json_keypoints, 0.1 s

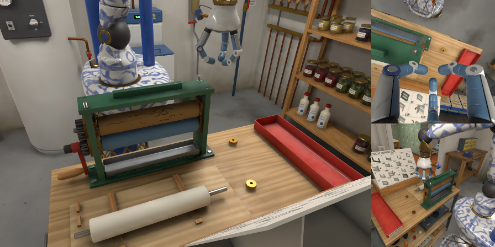R 410 227 288, 1 0 -100, 21 98 0, 24, tips 0 -20 133, 17 10 133, -17 10 133. Base. Camera 987 -124 519, -77 34 -54, 39 92 2
{"arm": {"points": [409.0, 226.3, 407.6, 405.2, 205.4, 287.5, 414.5, 248.1, 287.7], "thumb": [0.0, -20.1, 132.9], "index": [16.9, 9.8, 132.8], "middle": [-17.3, 9.8, 132.7]}, "base": [0.0, 0.0, 0.000]}

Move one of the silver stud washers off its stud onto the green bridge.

{"arm": {"points": [399.0, 180.4, 403.4, 391.5, 159.2, 283.5, 405.7, 200.6, 283.3], "index": [17.0, 9.5, 133.1], "middle": [-17.7, 10.2, 133.0]}, "base": [0.0, 0.1, 0.000]}
